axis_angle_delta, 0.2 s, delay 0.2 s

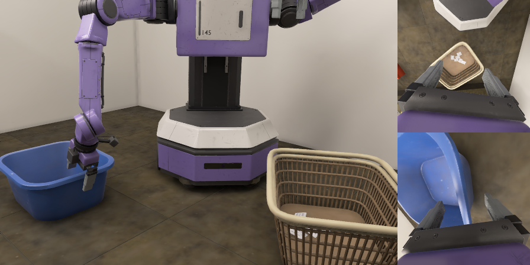R 384 -477 147, -31 -29 -90, 67 61 -43, 94. L 297 181 644, 0 0 -100, -46 89 0, 94. Camera 1405 -172 610, -95 7 -30, 7 100 2

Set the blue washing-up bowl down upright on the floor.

right position: 2.5 2.3 9.1; rotation: 0.49 0.78 -0.38 0.2
left position: 0.0 0.0 0.0
